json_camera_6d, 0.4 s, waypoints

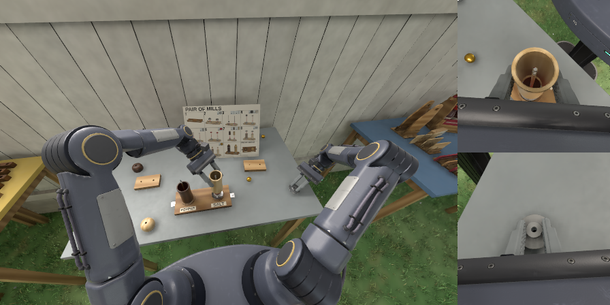R 332 170 757, -61 75 26, -52 -63 58, 23. L -55 112 639, 57 79 23, -59 59 -55, 51. Base. Camera 697, 0 -68 -73
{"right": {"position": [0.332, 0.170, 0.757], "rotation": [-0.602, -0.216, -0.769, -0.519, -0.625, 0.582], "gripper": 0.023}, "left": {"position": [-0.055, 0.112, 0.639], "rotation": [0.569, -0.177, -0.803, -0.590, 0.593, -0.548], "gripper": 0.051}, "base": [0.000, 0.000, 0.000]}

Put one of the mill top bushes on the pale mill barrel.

{"right": {"position": [0.332, 0.170, 0.757], "rotation": [-0.602, -0.216, -0.769, -0.519, -0.625, 0.582], "gripper": 0.000}, "left": {"position": [-0.055, 0.127, 0.656], "rotation": [0.569, -0.177, -0.803, -0.589, 0.594, -0.548], "gripper": 0.041}, "base": [0.000, 0.000, 0.000]}
